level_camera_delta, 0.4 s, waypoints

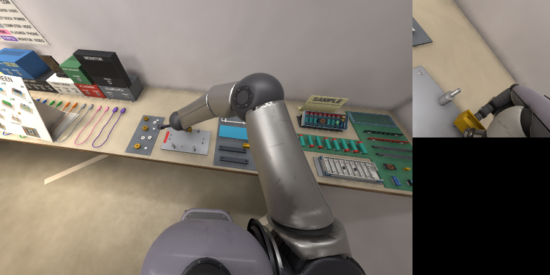R -94 553 403, 0 100 0, 13 0 99, 5, tips 13 27 104, 13 50 105, 5 38 52, -8 36 47. Base. Head 2 58. Camera 598, 0 85 53, 100 0 0

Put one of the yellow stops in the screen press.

R500516500500500500495t501514496i503486495m500499501r500500500
